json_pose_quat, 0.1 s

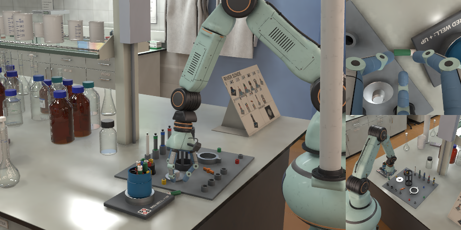R 400 183 864, -2 22 -97, 83 54 11, 34, tips 0 -25 147, 22 13 147, -22 12 146. Base. Camera -303 1311 1446, 52 -81 -27, -84 -54 1
{"arm": {"position": [0.400, 0.183, 0.864], "rotation": [0.061, -0.468, -0.877, -0.094], "gripper": 0.034, "thumb": [0.000, -0.025, 0.147], "index": [0.022, 0.013, 0.147], "middle": [-0.022, 0.012, 0.146]}, "base": [0.000, 0.000, 0.000]}

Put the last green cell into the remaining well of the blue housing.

{"arm": {"position": [0.403, 0.192, 0.854], "rotation": [0.069, -0.496, -0.857, -0.121], "middle": [-0.022, 0.013, 0.146]}}
